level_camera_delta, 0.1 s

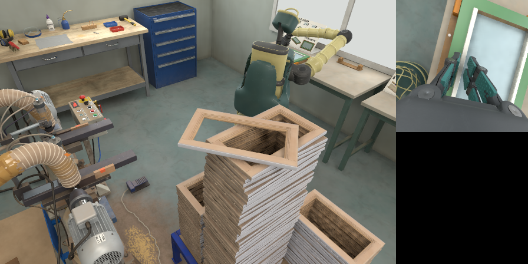R 818 1089 2698, -23 91 35, 83 0 55, 19. Base. Camera 1153, 0 62 78, 100 0 0

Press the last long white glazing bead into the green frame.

R507497491500500500500 B500500500
